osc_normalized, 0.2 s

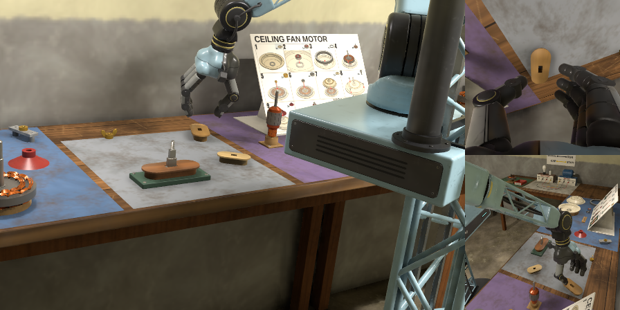R 692 -129 89, 28 -4 -96, 63 76 15, 57, tips 0 -42 176, 30 39 178, 0 39 178, -30 38 178. Camera -452 1152 540, 59 -74 -32, -76 -65 10

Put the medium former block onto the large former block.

[0.000, -0.002, 0.002, 0.000, 0.000, 0.000, 0.37, 0.000, 0.016, 0.000, 0.000, -0.018, 0.000, 0.000, -0.017, 0.000, 0.000, -0.018, 0.000]
